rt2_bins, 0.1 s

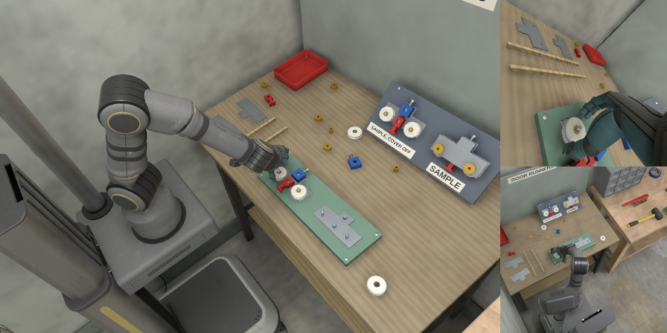R 403 -78 40, 1 0 -100, 86 50 1, 53, tips 12 5 104, 18 70 106, 4 71 105. Base. Camera 70 -662 891, 25 59 -77, 80 -57 -17

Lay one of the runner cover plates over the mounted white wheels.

0 128 130 138 128 128 133 26 128 129 128 128 128 128 128 128 128 128 128 128
